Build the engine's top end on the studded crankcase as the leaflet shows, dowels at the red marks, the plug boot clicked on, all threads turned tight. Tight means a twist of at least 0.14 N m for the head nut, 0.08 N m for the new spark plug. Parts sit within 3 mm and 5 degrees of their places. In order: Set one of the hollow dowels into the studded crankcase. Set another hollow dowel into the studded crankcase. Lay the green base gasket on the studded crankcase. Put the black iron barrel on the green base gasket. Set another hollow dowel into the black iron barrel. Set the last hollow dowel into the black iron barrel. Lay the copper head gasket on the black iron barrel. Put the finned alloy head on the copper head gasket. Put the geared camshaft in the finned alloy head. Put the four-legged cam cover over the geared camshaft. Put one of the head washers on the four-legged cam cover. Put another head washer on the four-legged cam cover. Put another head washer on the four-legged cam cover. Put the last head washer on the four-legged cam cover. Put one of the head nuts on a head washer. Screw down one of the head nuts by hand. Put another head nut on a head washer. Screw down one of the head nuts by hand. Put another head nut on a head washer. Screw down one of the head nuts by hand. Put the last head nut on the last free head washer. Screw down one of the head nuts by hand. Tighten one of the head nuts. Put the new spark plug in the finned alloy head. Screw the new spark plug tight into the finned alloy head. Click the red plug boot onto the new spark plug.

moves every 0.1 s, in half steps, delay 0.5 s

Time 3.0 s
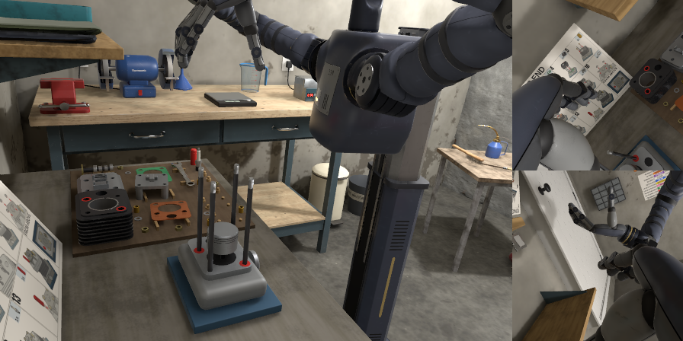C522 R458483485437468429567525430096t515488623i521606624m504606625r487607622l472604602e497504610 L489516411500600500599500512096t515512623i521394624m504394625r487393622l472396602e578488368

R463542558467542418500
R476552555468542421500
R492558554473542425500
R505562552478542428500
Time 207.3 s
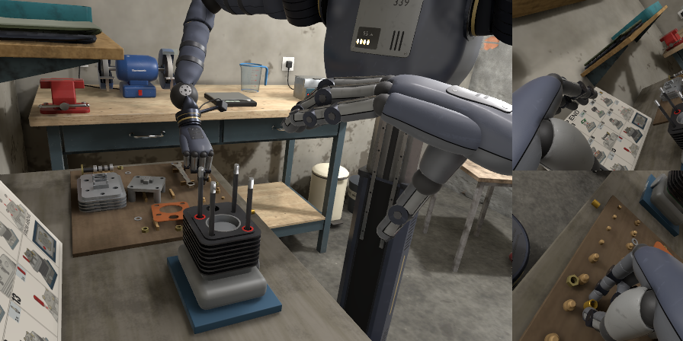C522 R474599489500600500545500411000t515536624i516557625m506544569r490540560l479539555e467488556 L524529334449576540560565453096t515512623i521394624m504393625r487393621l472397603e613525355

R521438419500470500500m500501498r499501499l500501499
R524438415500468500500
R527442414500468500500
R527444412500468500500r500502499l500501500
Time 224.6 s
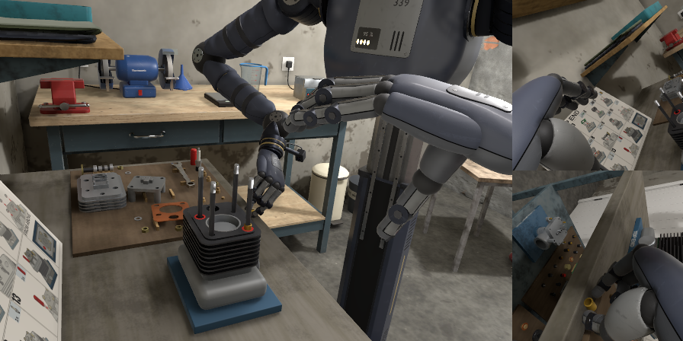C522 R508602456447582476541500409007t514533624i515564625m506544571r491540562l479540556e471528541 L524529334449576540560565453096t515512623i521394624m504393625r487393621l472397603e613525355

hold
R501506503t500504500i501493500m500500504r500500504l500499504
Ri501490499
Rt500504500i502490499m500500503
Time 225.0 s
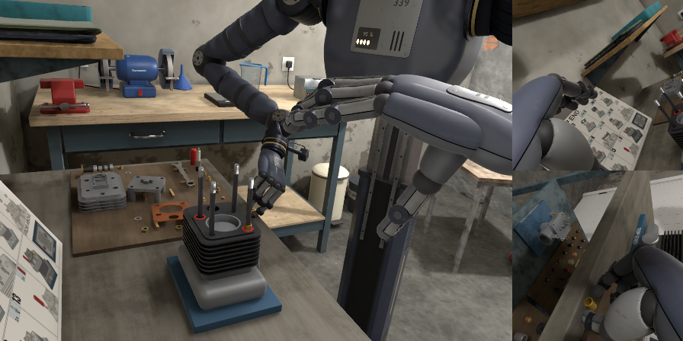C522 R508602456445582481538504407008t515533624i515567626m506544571r491540562l479540556e471530540 L524529334449576540560565453096t515512623i521394624m504393625r487393621l472397603e613525355

Rt500504500i502489499
Ri502490499
Rt500504500i502489498
Rt500502499i501491497
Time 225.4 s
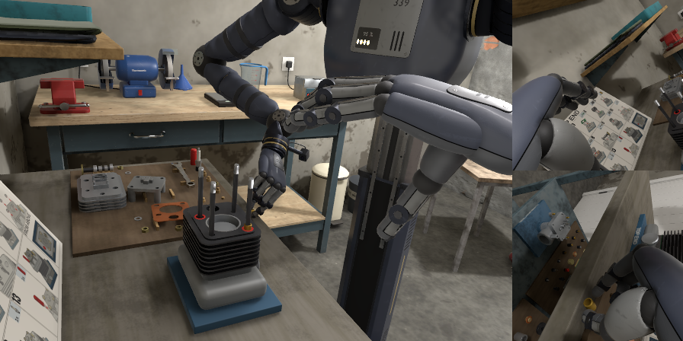C522 R508602456445582481538504407007t515533624i515566627m506544572r491540563l479540557e471530540 L524529334449576540560565453096t515512623i521394624m504393625r487393621l472397603e613525355

Rt501506498i502487496m500500497r499500498l500500498
Rt501507497r500500497l501500497
Rt501508497m500500497r500500497
Rm500500497r500500497l501501497
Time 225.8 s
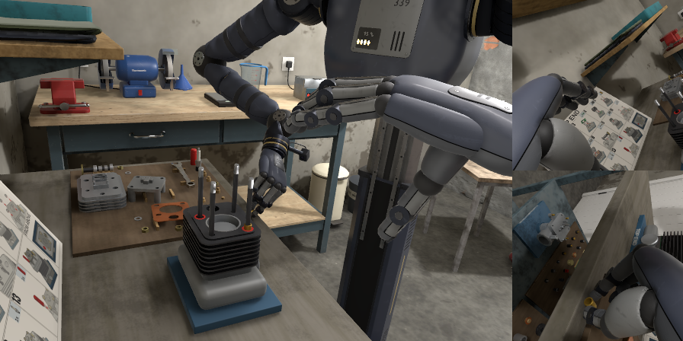C522 R508602456446582481538503408000t515538625i515560627m506544575r491540566l479539560e471530540 L524529333449576540560565453096t515512623i521394624m504393625r487393621l472397603e613525355

Rt501507498m500500497r500500497
hold
R498504506m500500497r500500497l500500498
R498500506
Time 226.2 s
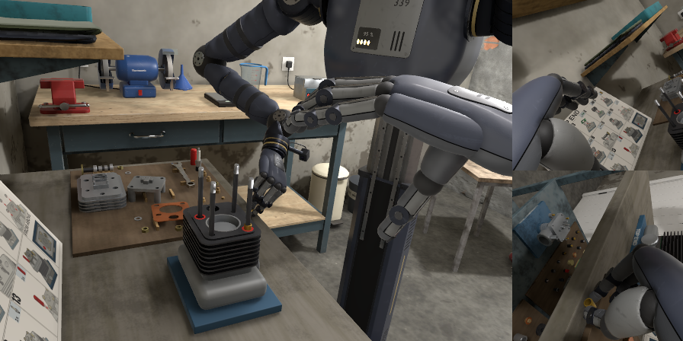C522 R508602456446582481538504408000t515538624i516558627m506544572r490540564l479539558e471530540 L524529333449576540560565453096t515512623i521394624m504393625r487393621l472397603e613525355

R497498503
R497494501t501506498i501491497m500501497r499501499l500501499
Rt501505499i501493498m500500499r499502500
R500496500l500500501
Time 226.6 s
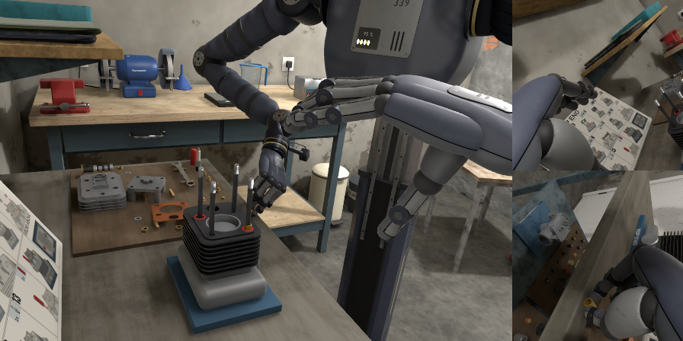C522 R508602456446582481538504408000t515538624i516558627m506544569r490540561l479540555e471530540 L524529334449576540560565453096t515512623i521394624m504393625r487393621l472397603e613525355

Rt502504499m500499502r500501501
Rt502504499r500500501
R500502500
R500496500
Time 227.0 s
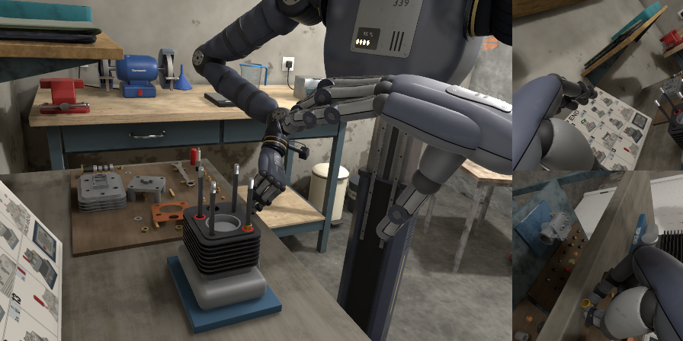C522 R508601456446582482538504407000t515538624i516555626m507544566r490540559l479540553e471530540 L523529334449576540560565453096t515512623i521394624m504393625r487393621l472397603e613525355

R500484500
R500478500t500502500i501496499m500500501r500500501
R500478500
R500484500t499502499
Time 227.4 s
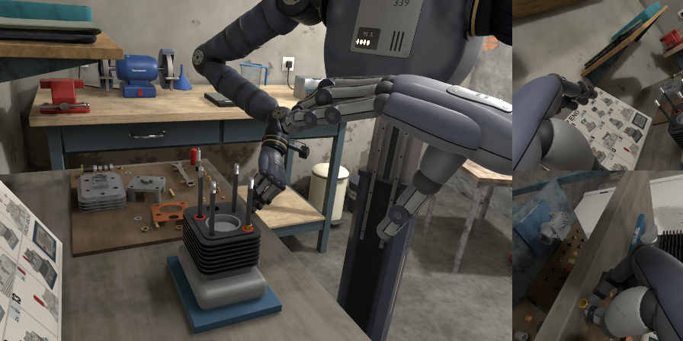C522 R508600456446582482538505407000t515540624i516553626m507544567r490542560l478540554e471530540 L524529334449576540560565453096t515512623i521394624m504393625r487393621l472397603e613525355

Rt500504499i501495499
Rt500505498i501494498m500500499r500500499
Rt500506498i500493497l501500499
Rt500507498i500493497m500501498r500501498
